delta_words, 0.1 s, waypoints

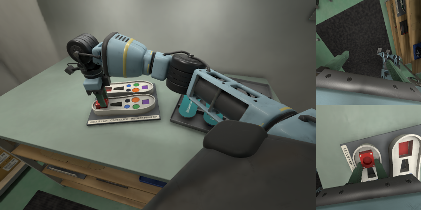R -218 364 408, 1 100 -1, -10 1 99, 35. L -515 105 -225, 0 100 0, 75 0 66, 110. Base. Head -41 44. Camera 425, 0 69 72, 100 0 0

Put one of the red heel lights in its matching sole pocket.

R left 1 down 2 near 2 close 4 L right 0 B500500500 E503500
